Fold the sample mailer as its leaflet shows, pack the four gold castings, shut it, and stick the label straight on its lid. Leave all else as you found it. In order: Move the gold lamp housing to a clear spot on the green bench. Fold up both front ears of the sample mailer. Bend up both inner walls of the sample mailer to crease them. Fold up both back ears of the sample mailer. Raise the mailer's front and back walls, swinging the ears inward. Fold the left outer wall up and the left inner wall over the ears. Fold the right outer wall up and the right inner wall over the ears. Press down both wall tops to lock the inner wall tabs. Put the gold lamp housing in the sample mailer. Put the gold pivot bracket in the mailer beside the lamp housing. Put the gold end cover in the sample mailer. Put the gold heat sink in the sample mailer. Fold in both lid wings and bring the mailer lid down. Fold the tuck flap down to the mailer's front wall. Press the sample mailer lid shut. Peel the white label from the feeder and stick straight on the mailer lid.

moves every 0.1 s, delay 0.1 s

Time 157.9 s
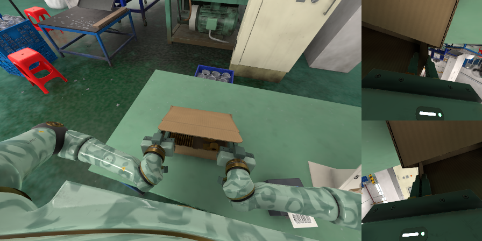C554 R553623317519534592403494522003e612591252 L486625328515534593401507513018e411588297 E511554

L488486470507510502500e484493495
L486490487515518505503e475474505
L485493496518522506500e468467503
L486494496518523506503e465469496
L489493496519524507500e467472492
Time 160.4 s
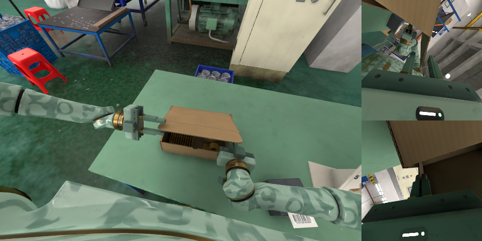C554 R553623317519534592403494522003e612591252 L489600314598500482509415552026e388549301 E511554

L500500500500500500493
hold
L501500500500500500493
hold
L500499499500500500496
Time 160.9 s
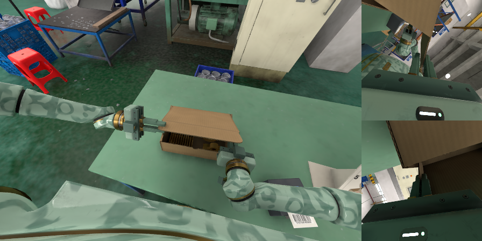C554 R553623317519534592403494522003e612591252 L489600314598500482509415552012e389549301 E511554

hold
L500500500500500500497
hold
hold
hold
R500500500500500501515
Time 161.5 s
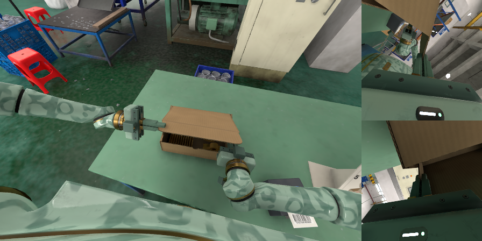C554 R553624317519534592403494522003e612591252 L489600314598500482509415552002e389549301 E511554

hold
hold
hold
R498495489
R494487469500501501500
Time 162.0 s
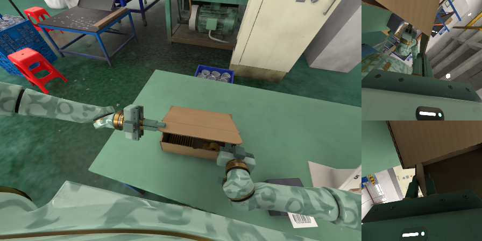C554 R553624317519534592403493522018e612591252 L489600314598500482510415552002e389549301 E511554

R506487466495501501500e510500480
R530494480487499502500e530473485
R547500493482498502500e545452485 L500501500504500499500
R553501496480499503500e545443481 L500503499511500498500
R541497499478499503497e533448487 L500506498518500496500
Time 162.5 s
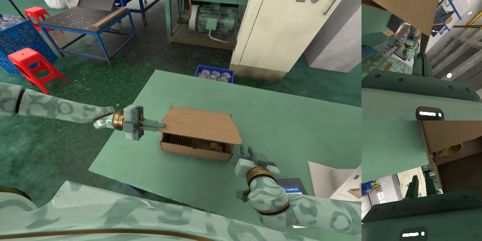C554 R566620306516552584403495522018e623582243 L488600313598500481509413548002e388549301 E511554

R519489506476499504500e516462505 L500509498524500495500
R502484511474498504500e505472522 L499511498528499494500
R497483512473498504500e499476529 L499512499529499494500
R497482512473498504496e496476531 L500512501530499494500
R496480512473498504500 L500512502531499493500
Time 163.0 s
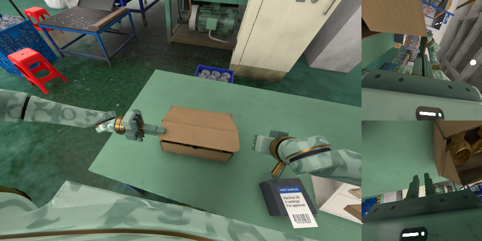C554 R573614309509585552402497522011e632562247 L488605312598500481501400504002e388554300 E511554

R496479511474498503500 L501511503531499493500
R497479511473498503500 L501511505531499493500
R485483511478498503497 L501511506531499493500
R464492511487499502500 L501510507530498493500
R450498511494499501500 L502509508530499493500
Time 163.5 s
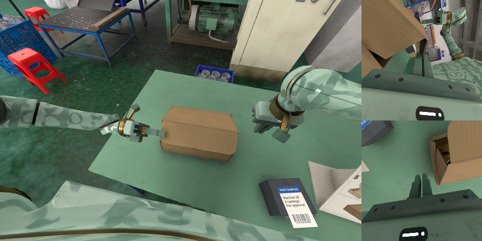C554 R568604315502599512402499519005e626551264 L488612314598501480491414450002e390560300 E511554

R446500510496500500500 L502508509530499493500
R446500510496500500495 L502507509530499493500
R446501510496499501500 L502506509530499493500
R446501510497499501500e455502530 L501506508529499492500
R446501509497500501500e453503526 L501506505528499493500
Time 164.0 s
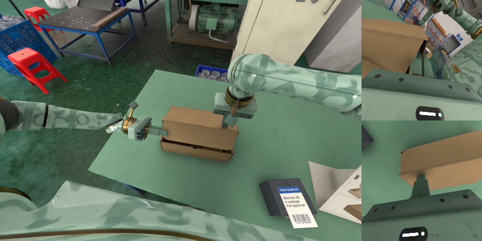C555 R539605321501600503402500519000e605549286 L489616318598501481484455412002e392565299 E511554

R458505506498500501500e463506517 L501508502524499494500
R479512503 L500510499519500495500
R496519501 L500512498515500496500e507508502
R501521500 L501512499512500496500e507506503
R501519500 L501512499506500498500e507507502
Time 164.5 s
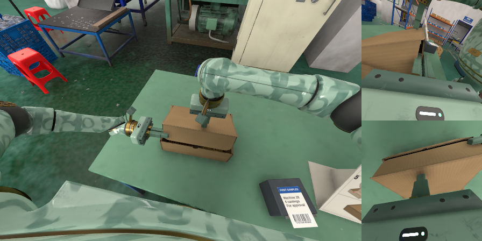C554 R525611323500600500402500518000e590553294 L489623319598501482482488402004e395570299 E511554

R500516500 L500511498498500500500
R501512500 L501508498495500500500
R501508500 L501503498497500500500
hold
hold
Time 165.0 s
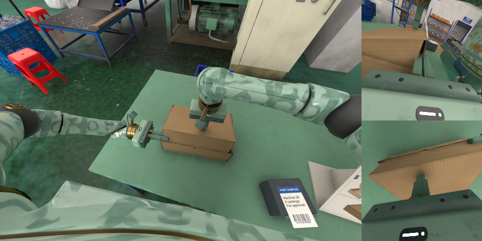C554 R525616323500600500402500518000e590557293 L489627318598500481481486403002e398573300 E511554

L501498498501500500510
R501503500500500500500 L500498498
L500499499500499500500
L498499500
L488500501
L478500503
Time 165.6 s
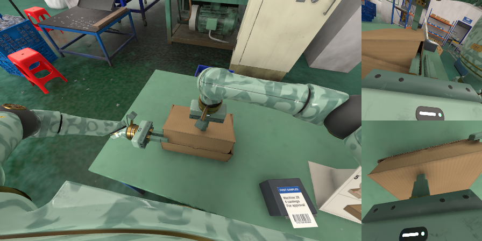C554 R525616323500600500402500518000e590558293 L489627318598500481482486403012e397573299 E511554

R501505500500501500500 L472500503
R501509501 L472499504498499500503
R500515500 L478493505489493499500
R500521497 L485487507479486497500
R500518496501501500500 L490486508475482495500
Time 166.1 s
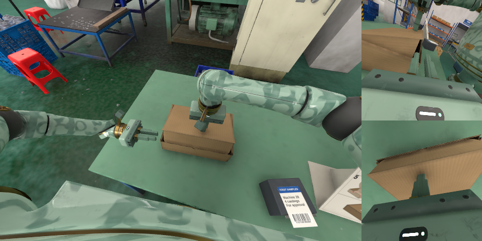C554 R525619324500600499402500519000e589560292 L476626320599498486486480403015e391570296 E511554

R500517496 L492488508474481495503
R500515498 L494491509474482496500
R500514498 L494494511474482496500
R500512499 L494494513474481495500
R500511499 L493495513474481496504
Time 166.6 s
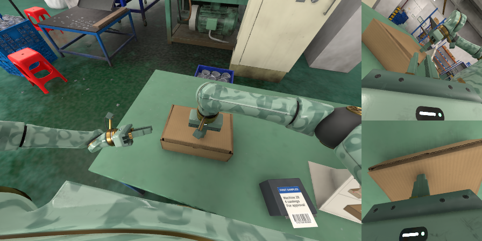C554 R524628322500600500402500520000e589565291 L472620325597493523513437424018e383567287 E511554

R500508500 L493496514474482496500
R500506500 L494497516474482496500
L494497518474482496500
L493498519474482496504
L493498519474481496500
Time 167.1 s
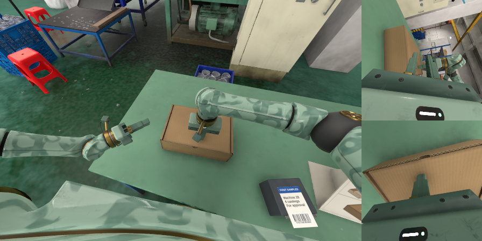C554 R524632322500600500402500520000e588567290 L468618333582506556526408470022e377564281 E511554

L493499520474481496500e497492500
L493500520474482496500e499491504
L493500520474482496504e500491506
L492500519474481496500e502491509
L493500517475482497500
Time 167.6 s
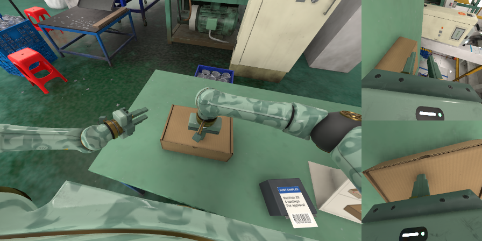C554 R524632322500600500402500520000e588567290 L465618344561532573519405525030e376560281 E511554

L496501509484489498500
hold
R500501499
hold
R500499499
